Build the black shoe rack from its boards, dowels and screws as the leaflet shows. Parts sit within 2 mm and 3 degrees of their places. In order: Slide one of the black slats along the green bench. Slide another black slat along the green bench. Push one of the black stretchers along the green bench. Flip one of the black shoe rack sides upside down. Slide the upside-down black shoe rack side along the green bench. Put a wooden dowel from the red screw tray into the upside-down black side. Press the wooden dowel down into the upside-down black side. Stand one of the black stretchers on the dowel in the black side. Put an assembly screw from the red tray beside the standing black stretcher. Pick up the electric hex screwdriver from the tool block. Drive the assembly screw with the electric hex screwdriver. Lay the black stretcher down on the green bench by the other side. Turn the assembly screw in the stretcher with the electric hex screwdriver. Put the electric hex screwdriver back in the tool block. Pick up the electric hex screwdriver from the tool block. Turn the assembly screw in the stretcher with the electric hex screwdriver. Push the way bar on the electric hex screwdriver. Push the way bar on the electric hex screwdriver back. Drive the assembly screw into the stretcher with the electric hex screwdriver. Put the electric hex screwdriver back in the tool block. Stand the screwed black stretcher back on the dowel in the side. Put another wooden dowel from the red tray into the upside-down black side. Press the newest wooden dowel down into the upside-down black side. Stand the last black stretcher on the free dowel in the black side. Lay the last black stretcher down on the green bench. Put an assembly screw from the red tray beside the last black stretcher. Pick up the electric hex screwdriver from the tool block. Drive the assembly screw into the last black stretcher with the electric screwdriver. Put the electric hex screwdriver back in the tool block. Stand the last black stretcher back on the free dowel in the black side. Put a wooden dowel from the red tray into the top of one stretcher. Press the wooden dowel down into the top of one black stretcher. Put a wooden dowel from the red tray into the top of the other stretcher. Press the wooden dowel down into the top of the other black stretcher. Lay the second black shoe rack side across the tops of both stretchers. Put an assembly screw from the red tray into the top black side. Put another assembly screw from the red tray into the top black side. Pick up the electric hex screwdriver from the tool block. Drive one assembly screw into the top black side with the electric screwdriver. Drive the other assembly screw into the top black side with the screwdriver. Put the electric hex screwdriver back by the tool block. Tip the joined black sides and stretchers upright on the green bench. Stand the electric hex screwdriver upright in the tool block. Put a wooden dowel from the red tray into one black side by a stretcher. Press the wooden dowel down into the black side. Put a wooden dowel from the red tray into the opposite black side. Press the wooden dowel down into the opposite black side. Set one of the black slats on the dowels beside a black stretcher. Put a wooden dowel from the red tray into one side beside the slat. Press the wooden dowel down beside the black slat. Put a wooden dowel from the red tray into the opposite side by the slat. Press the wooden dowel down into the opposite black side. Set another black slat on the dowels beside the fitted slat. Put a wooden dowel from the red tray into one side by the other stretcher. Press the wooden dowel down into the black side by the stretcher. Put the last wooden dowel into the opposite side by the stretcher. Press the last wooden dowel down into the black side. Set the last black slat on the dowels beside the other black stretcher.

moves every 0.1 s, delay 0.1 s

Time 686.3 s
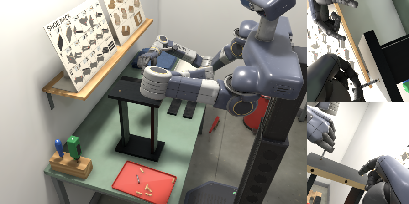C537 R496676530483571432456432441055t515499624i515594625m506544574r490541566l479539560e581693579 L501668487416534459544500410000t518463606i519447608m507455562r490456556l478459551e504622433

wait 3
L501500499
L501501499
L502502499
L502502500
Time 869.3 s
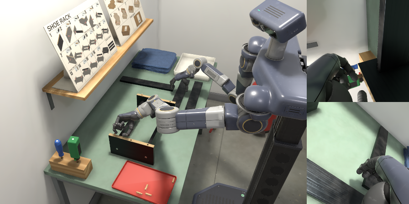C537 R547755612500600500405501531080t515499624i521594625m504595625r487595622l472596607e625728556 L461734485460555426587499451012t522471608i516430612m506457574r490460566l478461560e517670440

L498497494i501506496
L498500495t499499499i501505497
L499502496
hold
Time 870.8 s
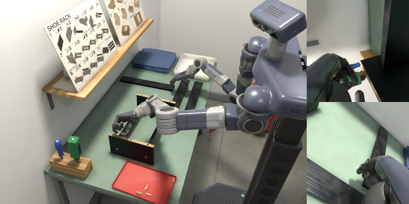C537 R547755612500600500405500531080t515499624i521594625m504595625r487595622l472596607e626728555 L460733484460554426588499452007t518469606i518437608m506457574r490460566l478461560e517669439

L501507500
L501506500
L501507499
L501508498
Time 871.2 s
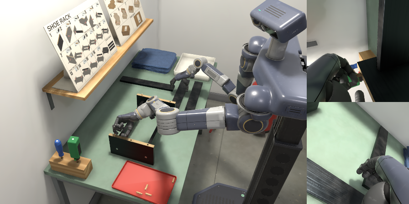C537 R548755612500600500405500531080t515499624i521594625m504595625r487595622l472596607e626728555 L460735484460554426587499452007t518469606i518437608m506457574r490460566l478461560e517671440

L500509497
L499508497
L499507497
L500509497i500501500
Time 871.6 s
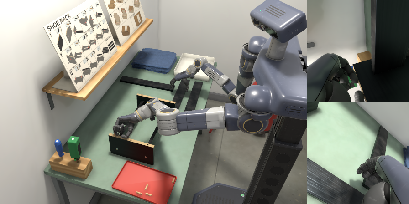C537 R548755612500600500405500531080t515499624i521594625m504595625r487595622l472596607e625727555 L460738485460554426587499451006t517469606i518438607m506457574r490460566l478461560e517672441

L500512497t501494498i501507498m500500498r500500498l501499498
L501515497t502488495i502512495m500500497r500500497
L502517497t502488495i502511495m500500497l501499497
L503520497t501495498i501506498m500500497r500500497
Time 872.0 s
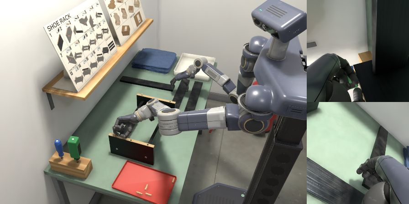C537 R548755612500600500405500531080t515499624i521594625m504595625r487595622l472596607e625727555 L459738485458553426587501451000t518461603i519442605m506457571r490460563l479460558e518673441

L505521497t499510505i499494503m500500502r500500502l500500502
L506522496i498492504m500500502r500500502l500501503
Lt500510505i499492504m500500504
Lt501507503r500500502
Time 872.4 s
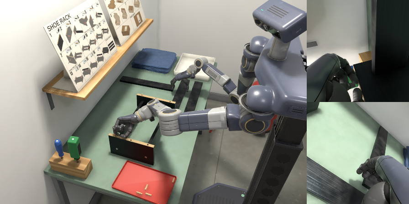C537 R548755612500600500405500531080t515499624i521594625m504595625r487595622l472596607e625727556 L460738485458554427587502451002t516465604i518439605m506457572r490460564l479461559e518674441

Lt502507503i499494505
Lt503507503
L502520498i498494506
L502515497t504505503i498493506
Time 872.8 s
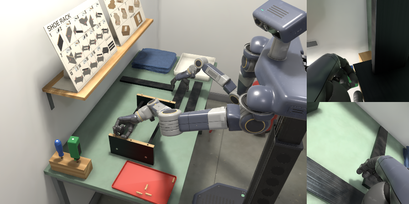C537 R548755612500600500405500531080t515499624i521594625m504595625r487595622l472596607e625727556 L460738485458554427587502452006t515469605i518439605m506457574r490460566l479461560e518674441

L502507496
L501498495t505504503i499493507
L501489494i498493506
L500484494497499500500
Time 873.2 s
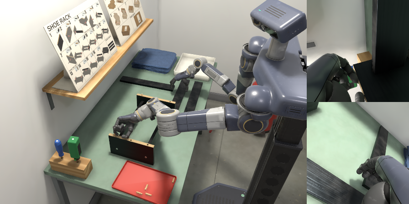C537 R547756612501600499405501531080t515499624i521594625m504595625r487595622l472596607e625728556 L460738485460555427587499451010t518472607i518436610m506457574r490460566l479461560e517673440

L500483495495498502500t500499500i499497501
L501490497490497504500t498496498i500500499
L500496499486495506500i501505497
L499500500484495507500i501505496
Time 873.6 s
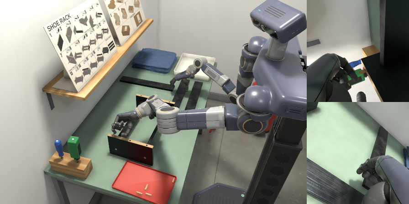C537 R547755612500600500405500531080t515499624i521594625m504595625r487595622l472596607e625728555 L460732483461545420589497455011t519471607i517432611m506457574r490460566l479461560e517671442

L499500499483495507500i501504497
L499500498486496506500t499499500
L500500498489497505500
L501501498494498502500
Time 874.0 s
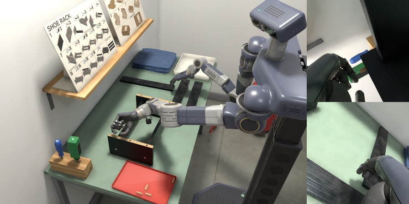C537 R547755612500600500405501531080t515499624i521594625m504595625r487595622l472596607e625728555 L459731483463522409592496462007t518469607i518437608m506457574r490460566l479461560e521676454

L501502498
L500502498500500500500
hold
hold
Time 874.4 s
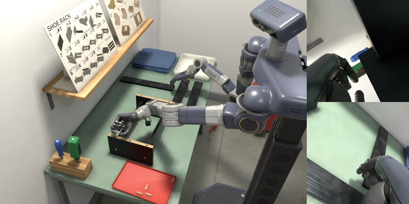C537 R547755612500600500405500531080t515499624i521594625m504595625r487595622l472596607e625728555 L459732482465518408593496463007t517468607i518437608m506457574r490460566l479461560e523678457

hold
L501499501
L500499503
L501500503
hold
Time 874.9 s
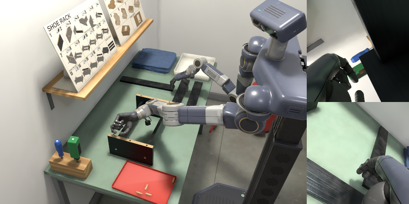C537 R547755612500600500405500531080t515499624i521594625m504595625r487595622l472596607e626728555 L459732483464518408593496463007t517468607i518437608m506457574r490460566l479461560e524678458

hold
hold
L500501498
L500504498
L501506499
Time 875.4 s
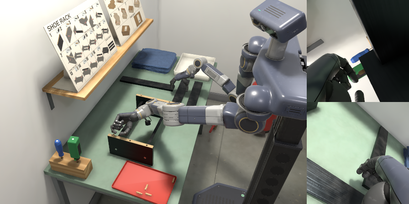C537 R547755612500600500405500531080t515499624i521594625m504595625r487595622l472596607e626728555 L459732483465518408593496463007t517468607i518437608m506457574r490460566l479461560e524678459

L501506499
L501506499
L501508498
L500508497
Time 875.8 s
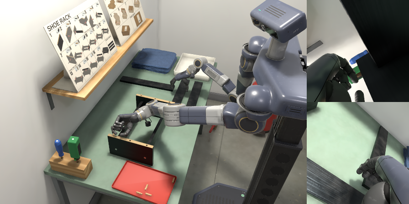C537 R548755612500600500405500531080t515499624i521594625m504595625r487595622l472596607e626727555 L459735484464518408593496463006t517468607i518437607m506457574r490460566l479461560e525680460

L499507496i500500501
L500507496
L500507496
L500509496
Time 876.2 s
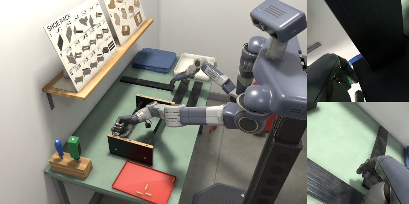C537 R548755612500600500405500531080t515499624i521594625m504595625r487595622l472596607e626728555 L459737484464518408593497463006t517468607i518438607m506457574r490460566l479461560e526682461

L501511496i500499501
L501514496
L500517496t502501500
L501519496i499498502
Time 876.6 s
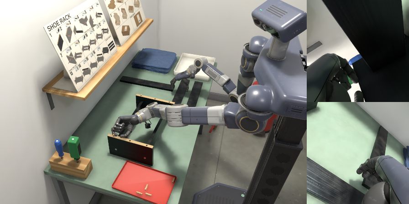C537 R548755612500600500405500531080t515499624i521594625m504595625r487595622l472596607e625727555 L459737484464517408593499463006t516469607i518438607m506457574r490460566l479461560e528684462

L501520496
L501521495t503500500
hold
L501522495t504500500
Li499497502
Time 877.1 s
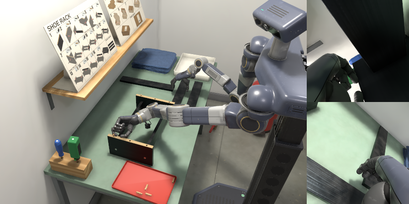C537 R548755612500600500405500531080t515499624i521594625m504595625r487595622l472596607e625727555 L459737484463517409593500463006t516469606i518438607m506457574r490460566l479461560e528684462

hold
Lt505501500
Li499497503
L500516496
L501506496t506501501
L501493497
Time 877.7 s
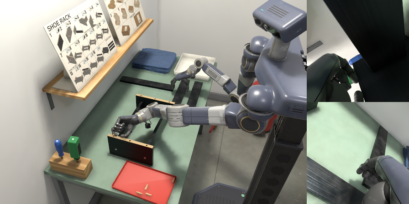C537 R548755612500600500405500531080t515499624i521594625m504595625r487595622l472596607e625728555 L459737485464518409593499463006t516469606i518438608m506457574r490460566l479461560e528684462

L502479498
L505472496503499499500t503500501
L510478493510499496500t497500500i500499500
L512488491514499494500i500501498
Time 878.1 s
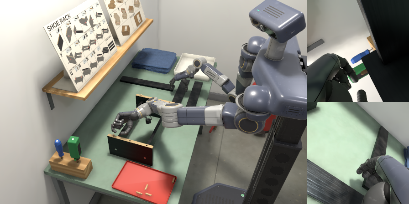C537 R547755612501600500405501531080t515499624i521594625m504595625r487595622l472596607e625728556 L460730484465523409593497463008t522469607i517435610m506457574r490460566l479461560e523678457

L510493489516499493500t496500500i500502498e488488469
L509496489516499493500i500502499e490488470
L509497490516499493500
L510497490517500493500
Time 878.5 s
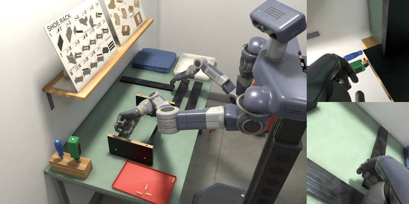C537 R547755612500600500405500531080t515499624i521594625m504595625r487595622l472596607e625728556 L465728480469548418593496462008t517469607i518437608m506457574r490460566l479461560e517672443

L510496489517500493500
L510496489517499493500
L510498489517499493500
L510498489516499493500
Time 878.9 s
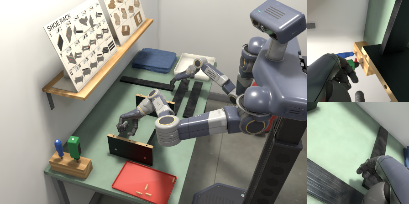C537 R547755612500600500405500531080t515499624i521594625m504595625r487595622l472596607e625728556 L469728477475570433592496461007t517469607i518437608m506457574r490460566l479461560e516671427

L510498489516499493500e506502466
L509498489517500493500e508502466
L509497489517500493500
L510498488517500493500
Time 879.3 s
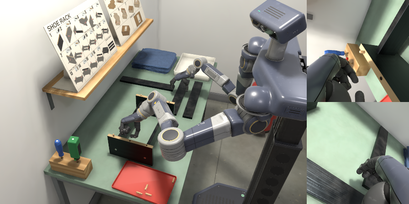C537 R547755612500600500405500531080t515499624i521594625m504595625r487595622l472596607e625728556 L473728473484587453592496461007t517469607i518437608m506457574r490460566l479461560e519672411

L510498488517500493500
L510499489517499492500
L509499489517499492500
L509499490516500493500
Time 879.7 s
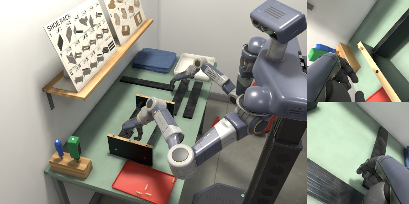C537 R547755612500600500405500531080t515499624i521594625m504595625r487595622l472596607e625728556 L478727469495597477592496460007t517469607i518437608m506457574r490460566l479461560e526677396

L509499491514500494500e519510477
L507499492511500496500
L505499494507500497500
L503499497504500498500
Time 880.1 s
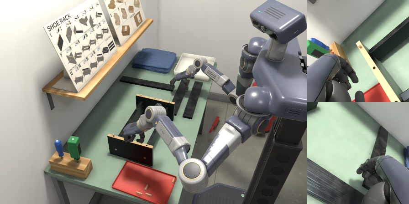C537 R547755612500600500405500531080t515499624i521594625m504595625r487595622l472596607e625728556 L481727466502600496591496459007t517469607i518437608m506457574r490460566l479461560e535682386

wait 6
L501500500
hold
hold
R502510499
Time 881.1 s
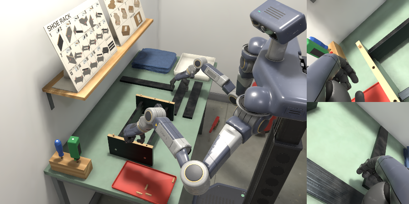C537 R547755612500600500405500531080t515499624i521594625m504595625r487595622l472596607e625728556 L481727466504600499591496459007t517469607i518437608m506457574r490460566l479461560e536683384

R502521498
R501527498
R501527499501501501500
R501520499
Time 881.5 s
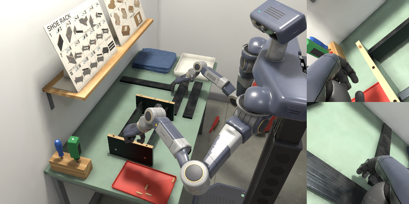C537 R548763611500600499405501531080t515499624i521594625m504595625r487595622l472596607e626729553 L481727466504600499591496459007t517469607i518437608m506457574r490460566l479461560e536683384

R502511499500500500500
R501504500
hold
hold
